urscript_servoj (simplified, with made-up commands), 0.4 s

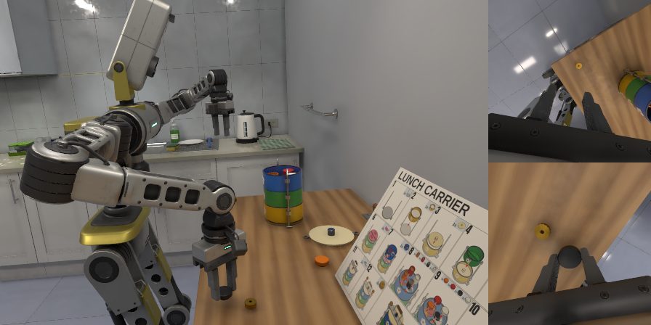R joints 73 92 -97 121 -102 70 -100, 299 -401 43, 0 0 -100, -76 -65 0, 35. L joints 104 73 -76 128 110 -108 104, 310 280 279, 1 0 -100, 72 -69 0, 43. Torso joints 456. Base. Camera 330 -1062 481, 4 97 -24, 100 -6 -6
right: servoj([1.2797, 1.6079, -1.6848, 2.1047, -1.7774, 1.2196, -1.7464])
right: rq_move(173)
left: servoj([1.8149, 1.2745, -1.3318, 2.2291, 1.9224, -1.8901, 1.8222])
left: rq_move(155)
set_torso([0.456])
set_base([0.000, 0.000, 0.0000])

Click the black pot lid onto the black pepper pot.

right: servoj([1.4425, 1.3556, -1.6011, 2.1829, -1.6829, 1.4656, -1.1217])
right: rq_move(196)
left: servoj([1.8126, 1.2766, -1.3330, 2.2313, 1.9198, -1.8873, 1.8212])
set_torso([0.457])
set_base([0.000, 0.000, -0.0001])
